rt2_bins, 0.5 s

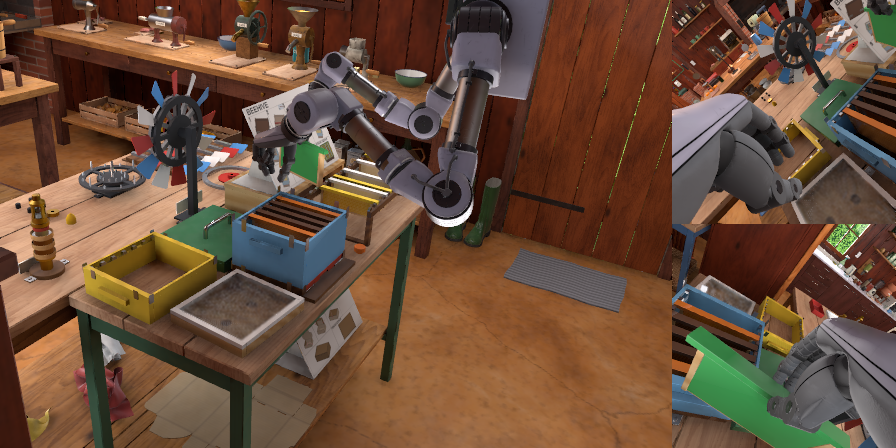R 503 -150 329, 3 6 -100, 50 86 7, 12, tips 15 33 124, 22 60 125, 5 60 125, -12 43 56, -28 40 51. L 432 299 407, 8 -5 -100, -87 48 -10, 23, tips 15 -28 124, 22 -66 125, 5 -66 125, -11 -40 66, -27 -38 59. Base. Camera 15 1548 962, 19 -87 -46, -97 -25 8

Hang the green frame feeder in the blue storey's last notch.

0 128 128 128 129 127 128 254 128 128 128 128 128 128 128 128 128 128 128 128 128 128 128 128 128 128 128 128 128 194 128 128 128 128 128 128 128 128 128 128 128 128 128 128 128 105 215 178
